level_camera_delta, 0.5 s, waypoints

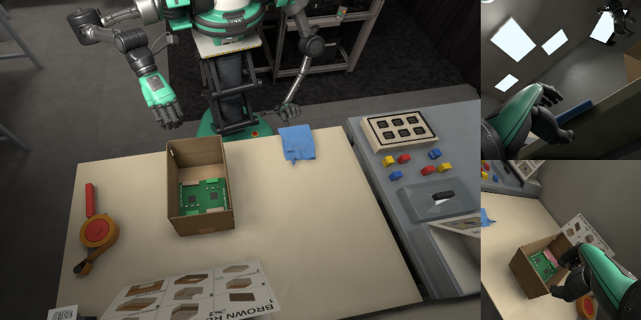R -196 616 516, 5 100 -8, 56 -10 -82, 45, tips 15 17 125, 21 77 125, 4 77 126, -12 77 121, -28 79 110. L 221 921 735, 13 -12 -98, 3 99 -12, 67, tips 15 -6 124, 21 -88 126, 4 -88 125, -13 -88 122, -28 -90 109. Base. Camera 1711, 0 86 51, 100 0 0

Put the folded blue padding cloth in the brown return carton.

R500500500500500500499t500500500i500500500m500499500r500500500l500499500 L503497484501500501501t500500500m500500500r500500500l500500500 B500500500
